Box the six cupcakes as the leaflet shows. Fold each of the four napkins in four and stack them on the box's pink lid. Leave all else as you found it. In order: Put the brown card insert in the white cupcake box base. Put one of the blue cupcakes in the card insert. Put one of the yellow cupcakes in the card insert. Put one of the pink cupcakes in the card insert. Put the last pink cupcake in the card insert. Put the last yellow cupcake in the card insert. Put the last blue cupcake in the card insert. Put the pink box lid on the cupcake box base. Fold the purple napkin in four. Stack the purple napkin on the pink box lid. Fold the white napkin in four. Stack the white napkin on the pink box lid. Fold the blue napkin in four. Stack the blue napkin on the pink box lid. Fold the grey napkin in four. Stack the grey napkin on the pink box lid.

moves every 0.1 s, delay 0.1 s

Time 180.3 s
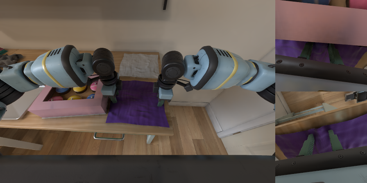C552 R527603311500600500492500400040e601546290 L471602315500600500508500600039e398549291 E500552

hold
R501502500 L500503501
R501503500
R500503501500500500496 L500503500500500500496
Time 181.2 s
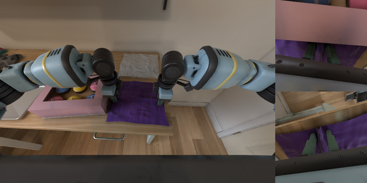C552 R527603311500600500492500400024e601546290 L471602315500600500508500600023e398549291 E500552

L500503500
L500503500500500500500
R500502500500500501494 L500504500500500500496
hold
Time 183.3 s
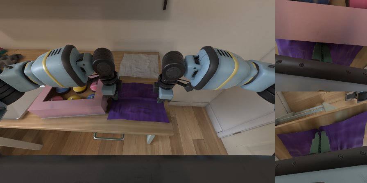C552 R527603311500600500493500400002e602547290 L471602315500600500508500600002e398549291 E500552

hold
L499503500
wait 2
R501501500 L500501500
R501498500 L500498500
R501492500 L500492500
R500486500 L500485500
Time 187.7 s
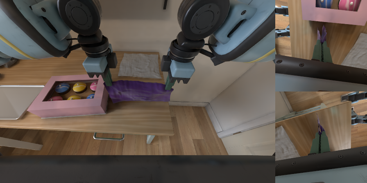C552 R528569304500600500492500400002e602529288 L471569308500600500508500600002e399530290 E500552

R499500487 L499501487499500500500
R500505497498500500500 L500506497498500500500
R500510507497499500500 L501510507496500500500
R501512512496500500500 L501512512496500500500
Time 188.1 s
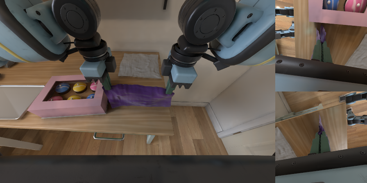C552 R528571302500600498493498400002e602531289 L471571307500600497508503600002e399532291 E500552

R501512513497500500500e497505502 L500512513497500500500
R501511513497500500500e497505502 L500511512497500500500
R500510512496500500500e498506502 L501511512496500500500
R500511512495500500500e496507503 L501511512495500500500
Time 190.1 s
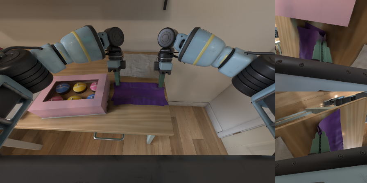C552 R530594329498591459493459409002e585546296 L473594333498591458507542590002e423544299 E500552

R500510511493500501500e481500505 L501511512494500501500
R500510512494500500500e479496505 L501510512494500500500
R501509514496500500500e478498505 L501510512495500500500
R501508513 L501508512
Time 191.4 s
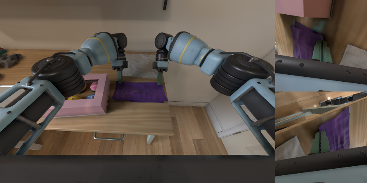C552 R530600338497587451493451413002e571547299 L474600342497586450507550586004e446548299 E500552

R500496503 L500497504
R500496504 L500499505
R500496505 L500500505500500500500
R500496506 L500499504e533500493
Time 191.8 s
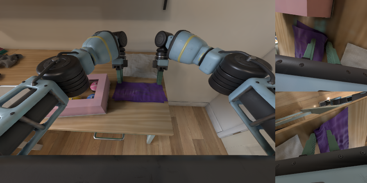C552 R530598339497587450493450414030e568546299 L474599343497586449507551586029e451547298 E500552

R501497506 L501497503501500500500e524499494
R501499506 Le506498499
R500499504
hold
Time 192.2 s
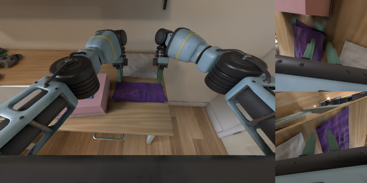C552 R530597342497587450493450414030e564545300 L474597344497586450507550586030e457546297 E500552

hold
hold
hold
hold
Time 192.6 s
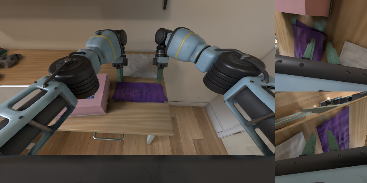C552 R530597342497587450493450414030e564545300 L474597344497587450507550586030e457546297 E500552

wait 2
R501498500502500500500 L501497501501499501520e482498503
R501494500503501499500 L501493501503497502500e463494508
R502488499506503498500 L500487501506494502500e454489507
R503483498509504498500 L500484499508492503500e457487504
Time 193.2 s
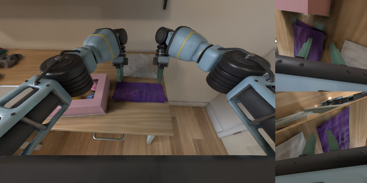C552 R531595342498588453492453412030e570543299 L474595344497588453503548588050e444544299 E500552

R506479497511505498500 L501481498510490504500e462485502
R509479496511505497500 L503482497510488504500e469485501
R511483493509505498500 L505483497509487504500
R511488491506506499500 L507487496507486504500
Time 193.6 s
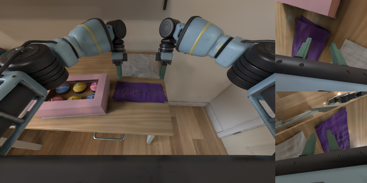C552 R534587341498595468484469406030e584537297 L475588343498594465486534593050e430538300 E500552

R513491491504505499500 L509490495506485503500
R513494491504504499500 L509493494504484503500
R513495490504504499500 L510495494503484502500
R513495490503504499500 L512496494503483502500
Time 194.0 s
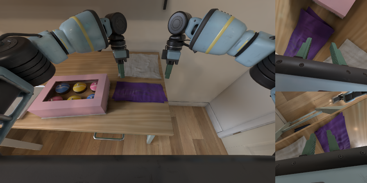C552 R539584336498597476476476406030e594535293 L479584341500596473463525590050e426535299 E500552

R513495491503504499500 L513497493503483502500
R513496491503504499500 L513497493503484503500
R514496490503504499500 L512497494503484503500
R514496490503504500500 L512496493503484502500e498491499
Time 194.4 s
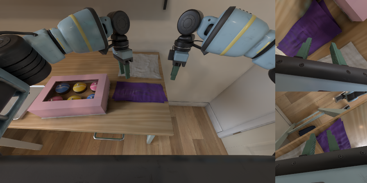C552 R545582332498598481470481406030e603534289 L484583338503598479441519579050e425534299 E500552

R514495490504504500500e519495488 L512496493503484502500e499490499
R513495490504504499500 L512496493503483502500e499494499
R513495490503504499500 L513497494504483502500
R514497490503504499500 L512497494504484503500
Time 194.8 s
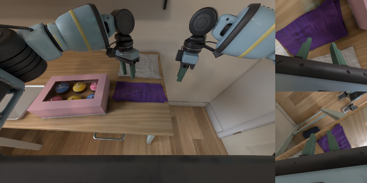C552 R551579327498599487464487408030e611532283 L489581335505599485423513562050e424531298 E500552

R514496491503504499500 L512496493503484503500
R514495490503504499500 L512497493503484502500
R513495490504504499500 L512497493503484502500
R513495490504504499500 L512496493503483503500
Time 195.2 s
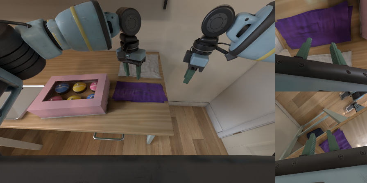C552 R557577323499600492458492409030e618532278 L495580332504600492409507542050e426528298 E500552

R514496490503504499500 L512496493503483503500
R514496491503504499500 L512497493503484502500
R512496492503504500500 L510497494503486502500
R510496492503503500500 L508497495503488502500
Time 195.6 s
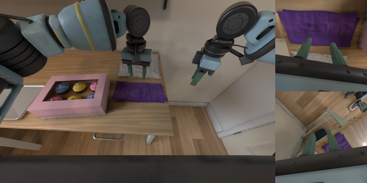C552 R563575319500600498453498412030e623531272 L500578329501600497402502518050e430525298 E500552

R507497494502502499500 L506498496502491501500
R504499497e504497495 L504499497501495501500
R502500499500501500500e501497498 L502500499500498500500
Re500497499
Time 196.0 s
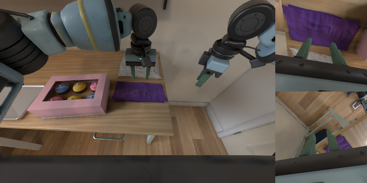C552 R566575317500600501451501413030e626531269 L502578327499600500400499507050e431524298 E500552

R500500500
hold
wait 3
L500499500
hold
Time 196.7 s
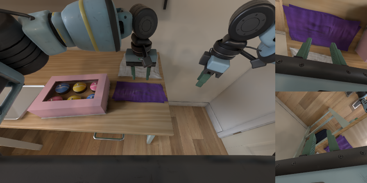C552 R566574317500600500450500413030e626530269 L502578327500600500400500507050e431524298 E500552

hold
hold
L500504501
L499509501
L498516500
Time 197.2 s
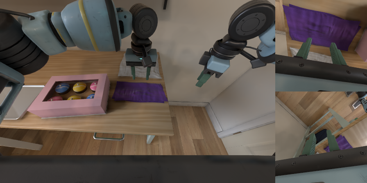C552 R566574317500600500450500413030e626530269 L502579328500600500400500507050e431525298 E500552

L497522500
L497528501
L497532501
L498530501
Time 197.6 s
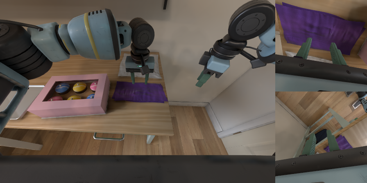C552 R566574317500600500450500413030e626530269 L501589328500600500400500507050e430532299 E500552

L500525500
L500518500
L500510500
L500504500
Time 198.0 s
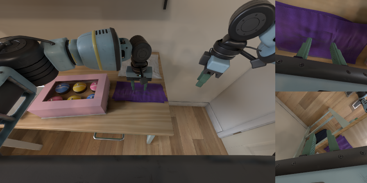C552 R566574317500600500450500413030e626530269 L501599328500600500400500507050e430537300 E500552

hold
hold
L500501500
L500502500
L500503500
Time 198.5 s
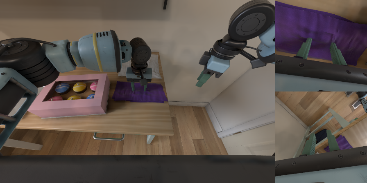C552 R566574317500600500450500413030e626530269 L501600328500600500400500507050e430537300 E500552

L500503500
L500504500
L500504500
L500504500
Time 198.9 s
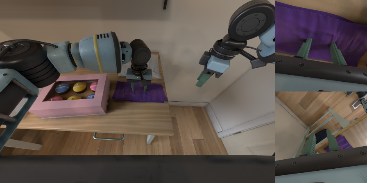C552 R566574317500600500450500413030e626530269 L501601328500600500400500507050e430538300 E500552

L500504500
L500504500
L500505500
L500505500500499500500
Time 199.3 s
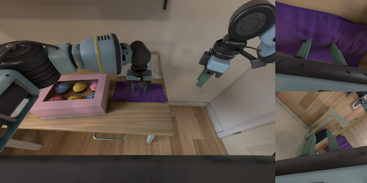C552 R566574317500600500450500413030e626530269 L501602328500600500400500507050e430538300 E500552

hold
L500504500
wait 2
L500504500500501500490
L500504500500501500490
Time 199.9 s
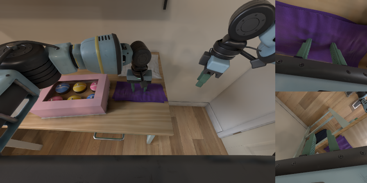C552 R566574317500600500450500413030e626530269 L501602328500600500400499506050e430538300 E500552

hold
L500504500499500499504
hold
hold
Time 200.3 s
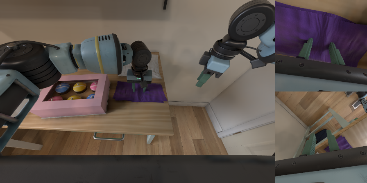C552 R566574317500600500450500413030e626530269 L501602328500600500400500507044e430539300 E500552

L499504500500500500492
hold
L500504499500500500490
L500504499
